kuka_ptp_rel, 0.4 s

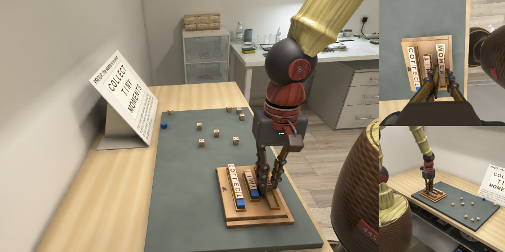R joints 22 -2 41 113 0 28 89, 401 -145 71, 0 0 -100, -93 36 0, 15. Torso joints 172. Camera 703 157 472, -30 -80 -53, -93 38 -5

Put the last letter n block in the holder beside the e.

PTP_REL {A1 0.04, A2 0.02, A3 0.00, A4 -0.01, A5 0.06, A6 -0.01, A7 -0.11}
GRIP(29.8)
